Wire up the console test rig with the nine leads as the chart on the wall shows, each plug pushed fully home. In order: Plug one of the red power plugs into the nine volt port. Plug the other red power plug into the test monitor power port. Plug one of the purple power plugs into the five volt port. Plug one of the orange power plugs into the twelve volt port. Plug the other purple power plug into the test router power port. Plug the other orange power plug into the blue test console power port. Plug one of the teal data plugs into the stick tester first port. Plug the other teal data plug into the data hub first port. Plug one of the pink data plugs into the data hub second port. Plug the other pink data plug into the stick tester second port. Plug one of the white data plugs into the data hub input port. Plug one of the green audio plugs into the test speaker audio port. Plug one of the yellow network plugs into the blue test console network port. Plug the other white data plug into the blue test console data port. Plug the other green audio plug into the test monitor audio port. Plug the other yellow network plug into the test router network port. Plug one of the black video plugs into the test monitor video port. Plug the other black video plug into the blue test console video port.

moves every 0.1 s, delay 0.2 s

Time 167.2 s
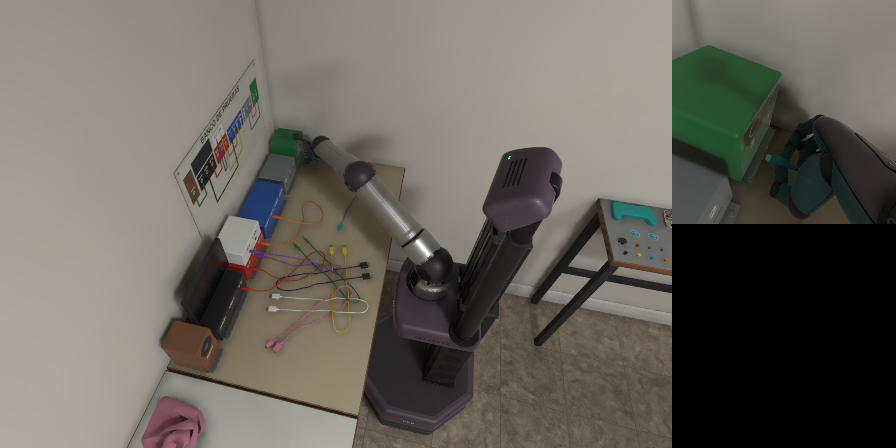C551 R475795582463593508523501597003t518534606i519557608m507545563r490543556l478542551e524716475

R488499502
R489500502
R491499501
R493499500
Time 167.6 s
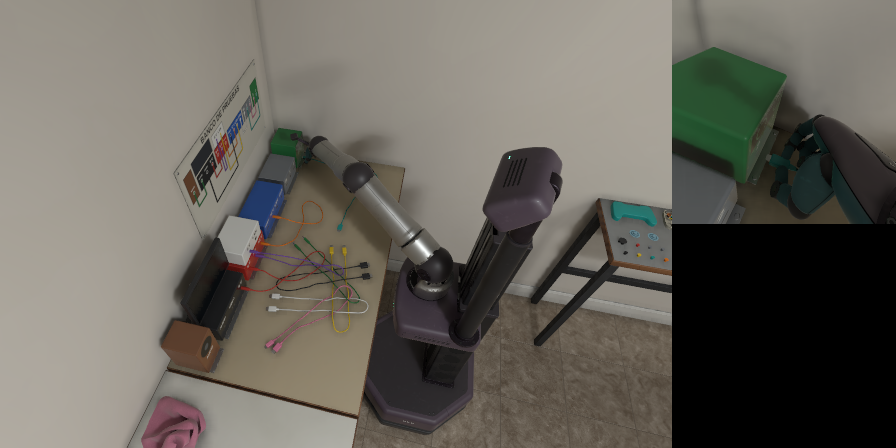C551 R473795583464593509523500597003t518534606i519557608m507545563r490543556l478542551e523718475

R495499499
hold
hold
hold
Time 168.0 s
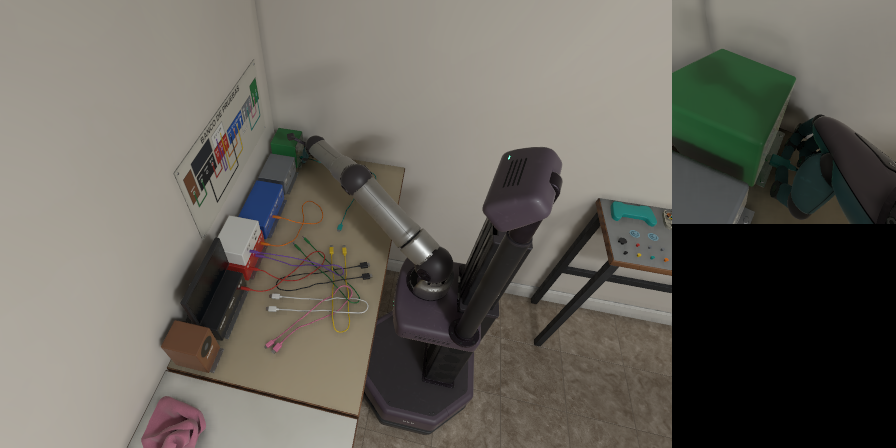C551 R470796583464593509523500597003t518534606i519557608m507545563r490543556l478542551e522720475

hold
hold
Rt500510495i501490494m500500501r500500501l500500501
Rt502519489i503482488m500500502r500500502l501500502
R499499499502501500500t504528480i506475479l501500501
